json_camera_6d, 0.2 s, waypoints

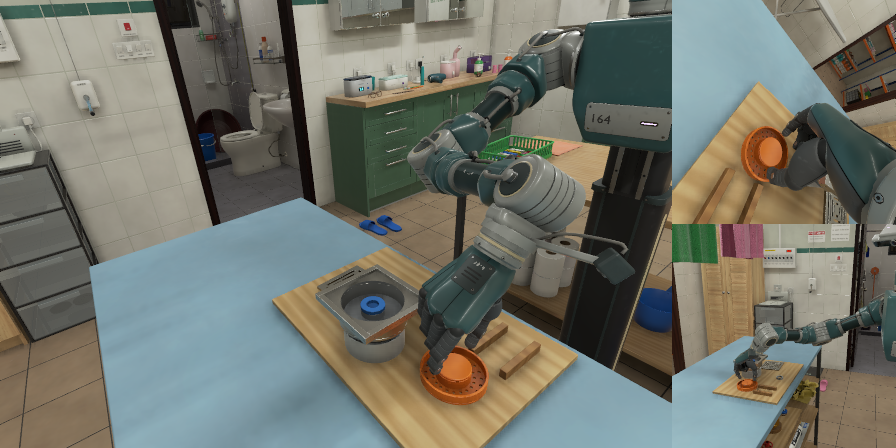R 153 166 481, 0 81 58, -82 33 -47, 34, tips 15 13 124, 15 80 126, 6 44 74, -10 40 66, -22 39 59. Base. Camera 434, -9 -89 -45
{"arm": {"position": [0.153, 0.166, 0.481], "rotation": [0.570, 0.478, -0.669, -0.822, 0.328, -0.466], "gripper": 0.034, "thumb": [0.015, 0.013, 0.124], "index": [0.015, 0.080, 0.126], "middle": [0.006, 0.044, 0.074], "ring": [-0.010, 0.040, 0.066], "little": [-0.022, 0.039, 0.059]}, "base": [0.000, 0.000, 0.000]}

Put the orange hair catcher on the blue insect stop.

{"arm": {"position": [0.153, 0.169, 0.483], "rotation": [0.569, 0.480, -0.667, -0.822, 0.327, -0.465], "gripper": 0.034, "thumb": [0.015, 0.013, 0.124], "index": [0.015, 0.081, 0.125], "middle": [0.006, 0.043, 0.074], "ring": [-0.010, 0.040, 0.065], "little": [-0.021, 0.039, 0.059]}, "base": [0.000, 0.000, 0.000]}
